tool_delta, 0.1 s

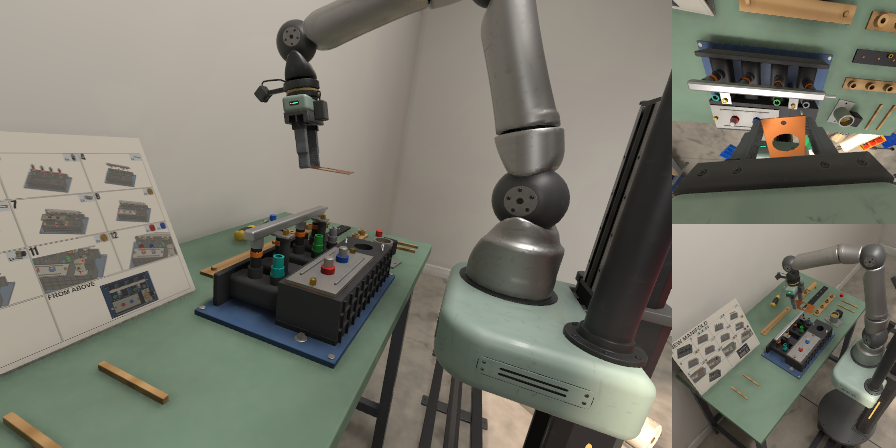R -47 56 681, 21 98 -7, 22 2 97, 59. Base. Camera 311, 3 26 97, 99 -12 0

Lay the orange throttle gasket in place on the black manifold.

R475530547503497516490
